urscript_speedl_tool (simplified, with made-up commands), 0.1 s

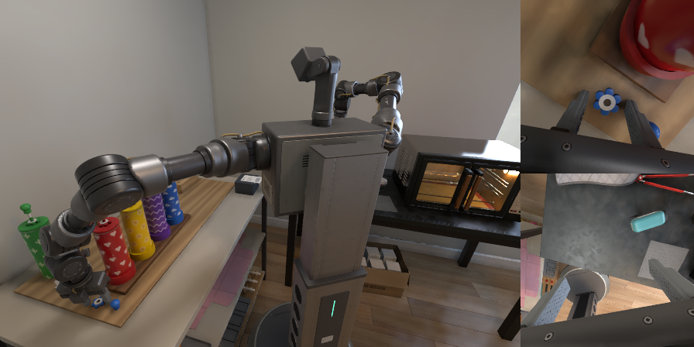R 450 418 1355, 0 100 0, 97 0 24, 110. L -501 668 501, -2 98 20, 99 0 14, 51. Base. Camera 1532, 0 43 90, 100 0 0

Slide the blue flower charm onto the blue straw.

right: speedl(in_tool([0.000, 0.000, 0.000, 0.00, 0.00, 0.00]), a=5)
right: rq_move(0)
left: speedl(in_tool([0.000, 0.000, 0.000, 0.00, 0.00, 0.00]), a=5)
left: rq_move(186)
set_base([0.000, 0.000, 0.00])
